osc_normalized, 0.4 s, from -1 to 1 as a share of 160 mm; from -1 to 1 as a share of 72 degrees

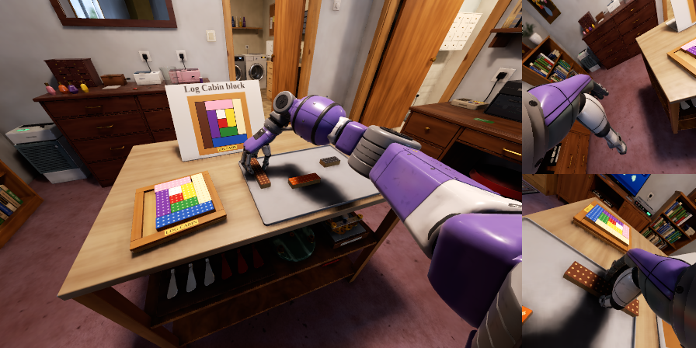R 608 -325 25, 0 0 -100, 28 96 0, 29, tips 15 23 124, 24 67 126, 6 67 125, -10 40 65. L 462 353 246, 0 0 -100, -100 0 0, 96, tips 15 12 123, 21 -106 124, 4 -106 125, -12 -107 122. Base. Head -35 37. Camera 199 -50 376, 65 -46 -61, -58 -81 0

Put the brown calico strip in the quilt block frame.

[0.000, 0.000, 0.013, 0.000, 0.000, 0.000, 0.73, 0.008, 0.053, -0.028, -0.004, -0.038, -0.015, -0.002, -0.030, -0.016, 0.000, 0.000, -0.023, 0.000, 0.000, 0.000, 0.000, 0.000, 0.000, -1.00, 0.000, 0.000, 0.000, 0.000, 0.000, 0.000, 0.000, 0.000, 0.000, 0.000, 0.000, 0.000, 0.000, 0.000, 0.000, 0.000, 0.000]
